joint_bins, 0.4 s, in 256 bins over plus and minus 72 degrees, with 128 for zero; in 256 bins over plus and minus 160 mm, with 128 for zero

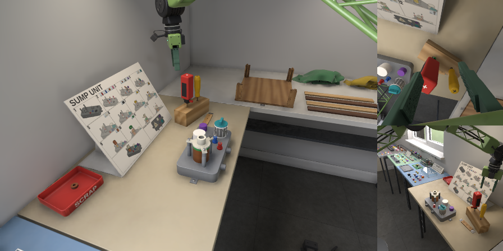R joints 11 56 60 -1 67 -62, 1057 -195 250, -6 0 -100, 78 -62 -5, 62. Torso joints 761. Camera 387 480 546, 56 -63 -53, -75 -66 -2

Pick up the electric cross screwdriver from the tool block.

129 121 144 129 115 178 152 128
